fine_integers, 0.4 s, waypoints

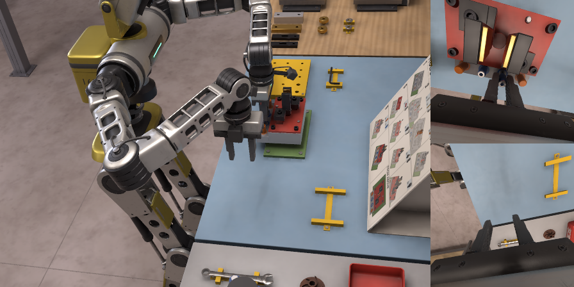R 395 -280 1079, 0 0 -100, 100 1 0, 40. L 396 18 967, 0 0 -100, 1 -100 0, 15. Base. Camera 670 -1291 2017, -24 72 -65, 97 22 -12
39468,-28042,107876,-22155,-22270,-26,4028,39606,1838,96737,-31367,-111,33,1452,0,0,0

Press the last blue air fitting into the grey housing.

39466,-28022,107871,-22153,-22268,-23,4028,39606,1845,96032,-31364,-110,35,0,0,-1,-5
